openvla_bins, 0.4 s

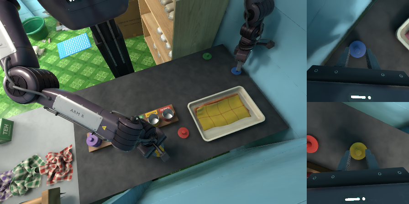R 20 211 607, 26 56 79, -69 68 -26, 37. L 479 -201 751, 28 53 80, -58 76 -30, 39. Base. Camera 693, -8 -42 -91

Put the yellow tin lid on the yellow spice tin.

129 133 140 129 129 127 86 128 128 128 128 128 128 91 128 128 128
